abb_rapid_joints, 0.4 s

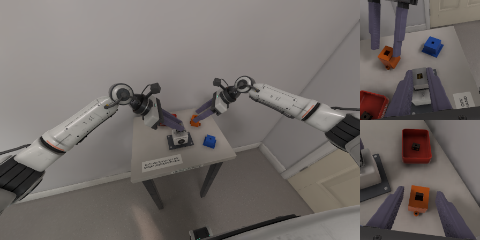R joints 65 53 -67 85 -81 59 -39, 588 -209 847, 31 56 -77, 87 -49 0, 62. L joints 64 18 -61 86 -94 68 -33, 499 -96 890, 1 -70 -71, -100 -1 0, 25. Torso joints 296. Base. Camera 150 -18 1269, 70 -16 -70, -22 -98 0
T_ROB_R: MoveAbsJ [65.2,53.3,-67.0,84.9,-81.1,58.7,-38.9], vmax, fine, tool0;
T_ROB_R: g_MoveTo 61.5;
T_ROB_L: MoveAbsJ [63.8,18.0,-60.9,85.9,-94.0,68.3,-33.2], vmax, fine, tool0;
T_ROB_L: g_MoveTo 25.1;
Set_torso [296.4];
Set_base [0.0,0.0,0.0];

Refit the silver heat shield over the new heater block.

T_ROB_R: MoveAbsJ [64.8,52.9,-67.1,84.4,-81.2,58.2,-39.3], vmax, fine, tool0;
T_ROB_L: MoveAbsJ [64.2,17.4,-61.1,84.8,-94.1,68.6,-33.3], vmax, fine, tool0;
T_ROB_L: g_MoveTo 15.8;
Set_base [-0.1,0.1,0.0];
